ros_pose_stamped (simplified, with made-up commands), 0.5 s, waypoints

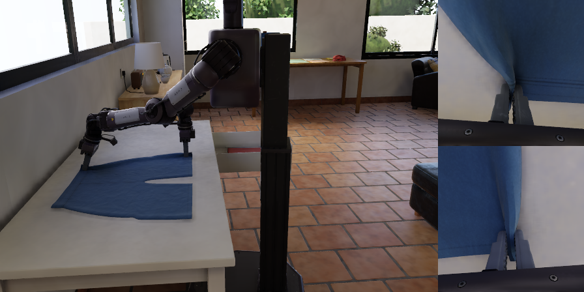R 291 -182 194, 0 0 -100, 18 -98 0, 10. L 688 13 193, 33 7 -94, -18 98 0, 5. Base. Camera -71 1441 771, 12 -94 -31, -99 -12 -2
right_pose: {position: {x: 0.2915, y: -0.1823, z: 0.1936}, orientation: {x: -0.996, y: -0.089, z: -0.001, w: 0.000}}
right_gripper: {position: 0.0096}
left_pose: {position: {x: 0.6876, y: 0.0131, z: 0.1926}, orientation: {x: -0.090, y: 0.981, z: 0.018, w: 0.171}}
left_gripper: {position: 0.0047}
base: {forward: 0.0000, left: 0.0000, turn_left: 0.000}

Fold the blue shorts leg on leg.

right_pose: {position: {x: 0.2900, y: -0.1750, z: 0.2212}, orientation: {x: -0.996, y: -0.089, z: -0.001, w: 0.001}}
right_gripper: {position: 0.0055}
left_pose: {position: {x: 0.6864, y: 0.0185, z: 0.2075}, orientation: {x: -0.091, y: 0.980, z: 0.019, w: 0.176}}
left_gripper: {position: 0.0000}
